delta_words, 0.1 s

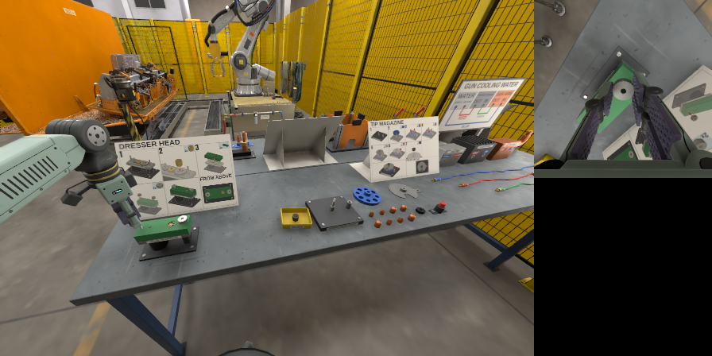R -381 383 347, 0 100 0, -78 0 62, 25. Base. Camera 534, 0 57 82, 100 0 0

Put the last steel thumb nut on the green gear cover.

R left 3 down 4 away 10 ccw 18 close 6 B500500500
